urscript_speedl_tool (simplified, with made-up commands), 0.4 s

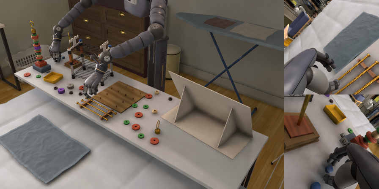R -628 968 1875, 0 100 0, -15 0 -99, 28, tips 15 26 124, 23 68 125, 6 69 125, -10 40 66, -21 39 59. L -275 867 1262, 0 100 0, 72 0 70, 27, tips 15 -26 124, 24 -68 126, 7 -68 126, -10 -40 66, -21 -39 60. Base. Camera 982, 0 57 82, 100 0 0

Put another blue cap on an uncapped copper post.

right: speedl(in_tool([0.000, 0.000, 0.000, 0.00, 0.00, 0.00]), a=5)
right: rq_move(206)
right: set_thumb([0.000, 0.011, 0.000])
right: set_index([0.000, -0.006, 0.000])
right: set_middle([0.000, -0.012, 0.000])
right: set_ring([0.000, 0.000, 0.000])
right: set_little([0.000, 0.000, 0.000])
left: speedl(in_tool([0.000, 0.000, 0.000, 0.00, 0.00, 0.00]), a=5)
left: rq_move(183)
left: set_thumb([0.000, 0.000, 0.000])
left: set_index([0.000, 0.000, 0.000])
left: set_middle([0.000, 0.000, 0.000])
left: set_ring([0.000, 0.000, 0.000])
left: set_little([0.000, 0.000, 0.000])
set_base([0.000, 0.000, 0.000])
